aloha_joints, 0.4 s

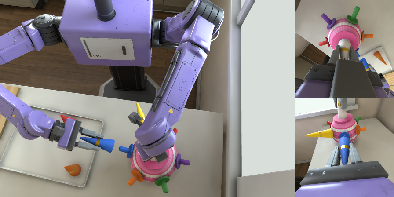R joints 105 51 80 110 133 37 -62, 500 2 157, 14 90 -41, 99 -13 6, 31. L joints 155 15 25 82 6 -97 82, 530 197 217, 1 1 -100, 52 -86 0, 33. Torso joints 666. Base. Camera 642 190 927, -38 -3 -93, -5 100 -1
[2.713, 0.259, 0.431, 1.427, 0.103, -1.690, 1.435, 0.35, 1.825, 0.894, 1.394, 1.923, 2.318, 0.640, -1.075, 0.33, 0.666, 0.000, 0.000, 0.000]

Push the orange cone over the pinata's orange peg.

[2.703, 0.261, 0.429, 1.436, 0.099, -1.680, 1.432, 0.25, 1.772, 0.897, 1.426, 1.921, 2.347, 0.615, -1.125, 0.28, 0.666, 0.000, 0.000, 0.000]
